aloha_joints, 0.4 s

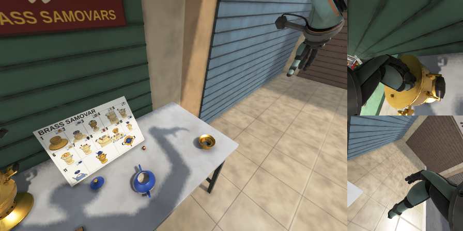R joints 126 83 -102 86 -140 118 -140, 520 -439 530, 1 0 -100, 50 -87 1, 81, tips 13 -10 103, 18 89 104, 3 90 105. L joints 28 86 -27 93 86 -110 135, 434 590 245, 0 0 -100, -10 -100 0, 27, tips 13 -20 105, 20 -59 105, 6 -59 105. Torso joints 270. Base. Camera 132 -8 689, 77 -9 -63, -10 -99 1
[0.493, 1.502, -0.477, 1.631, 1.497, -1.916, 2.357, 0.33, 0.013, -0.020, 0.105, 0.020, -0.059, 0.105, 0.006, -0.059, 0.105, 2.206, 1.456, -1.774, 1.495, -2.438, 2.057, -2.437, 1.00, 0.013, -0.010, 0.103, 0.018, 0.089, 0.104, 0.003, 0.090, 0.105, 0.270, 0.000, 0.000, 0.000]

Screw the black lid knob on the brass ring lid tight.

[0.493, 1.503, -0.476, 1.631, 1.498, -1.916, 2.357, 0.24, 0.012, -0.022, 0.105, 0.020, -0.054, 0.105, 0.006, -0.053, 0.105, 2.206, 1.457, -1.774, 1.496, -2.438, 2.057, -2.437, 1.00, 0.013, -0.010, 0.103, 0.018, 0.089, 0.104, 0.003, 0.090, 0.105, 0.270, 0.000, 0.000, 0.000]
